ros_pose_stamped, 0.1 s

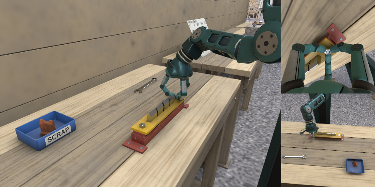R 268 -197 47, 0 0 -100, -99 16 0, 13, tips 0 -15 136, 13 7 135, -13 8 135. Base. Camera 302 563 389, 13 -91 -40, -99 -15 1
pose: {position: {x: 0.2679, y: -0.1971, z: 0.0468}, orientation: {x: -0.649, y: 0.761, z: 0.001, w: 0.001}}
gripper: {position: 0.0132}
thumb: {thumb_x: 0.0000, thumb_y: -0.0150, thumb_z: 0.1357}
index: {index_x: 0.0126, index_y: 0.0073, index_z: 0.1355}
middle: {middle_x: -0.0131, middle_y: 0.0076, middle_z: 0.1354}
base: {forward: 0.0000, left: 0.0000, turn_left: 0.000}

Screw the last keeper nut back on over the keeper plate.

pose: {position: {x: 0.2679, y: -0.1971, z: 0.0467}, orientation: {x: -0.515, y: 0.857, z: 0.001, w: 0.002}}
gripper: {position: 0.0000}
thumb: {thumb_x: 0.0000, thumb_y: -0.0140, thumb_z: 0.1347}
index: {index_x: 0.0106, index_y: 0.0063, index_z: 0.1345}
middle: {middle_x: -0.0111, middle_y: 0.0066, middle_z: 0.1345}
base: {forward: 0.0001, left: 0.0000, turn_left: 0.000}
